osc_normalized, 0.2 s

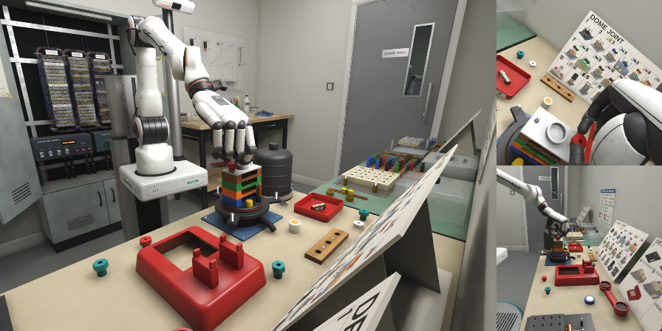R 601 13 169, 2 1 -100, 99 16 2, 8, tips 25 45 154, 25 87 157, 9 63 97, -14 58 86, -30 57 78. Base. Camera 1122 -361 361, -74 61 -29, 63 77 1

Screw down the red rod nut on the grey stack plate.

[-0.001, 0.001, 0.000, 0.009, 0.004, -0.224, 1.00, 0.001, 0.007, -0.006, 0.001, -0.006, -0.006, 0.000, 0.000, -0.006, 0.000, 0.000, 0.000, 0.000, 0.000, 0.000, 0.000, 0.000, 0.000]
